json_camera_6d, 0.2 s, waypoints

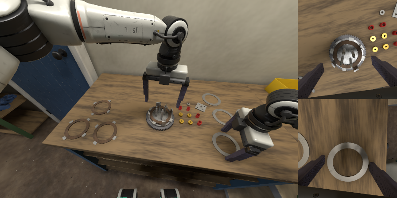R 339 191 431, 1 69 72, -34 68 -65, 118. L 58 10 438, 0 70 71, 97 17 -16, 127. Base. Head 0 46. Camera 455, 0 -70 -72
{"right": {"position": [0.339, 0.191, 0.431], "rotation": [0.940, 0.241, -0.242, -0.341, 0.681, -0.648], "gripper": 0.118}, "left": {"position": [0.058, 0.010, 0.438], "rotation": [0.238, -0.693, 0.680, 0.971, 0.172, -0.164], "gripper": 0.127}, "base": [0.000, 0.000, 0.000], "head": [-0.001, 0.799]}

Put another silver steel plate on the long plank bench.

{"right": {"position": [0.338, 0.193, 0.431], "rotation": [0.939, 0.243, -0.242, -0.343, 0.676, -0.652], "gripper": 0.123}, "left": {"position": [0.058, 0.010, 0.438], "rotation": [0.237, -0.694, 0.680, 0.971, 0.172, -0.164], "gripper": 0.127}, "base": [0.000, 0.000, 0.000], "head": [-0.001, 0.796]}
